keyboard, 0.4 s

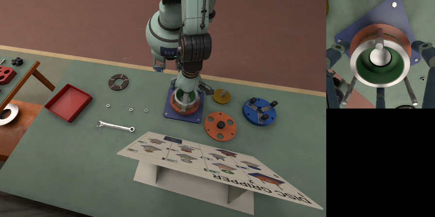R 84 545 353, 1 100 1, -95 1 -31, 121, tips 0 -68 147, 59 34 147, -59 34 147. Base. Camera 614, -2 88 48, 100 2 0

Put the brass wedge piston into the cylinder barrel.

> r21 x14 thumb 0 10 0 index -8 -5 0 middle 8 -5 0
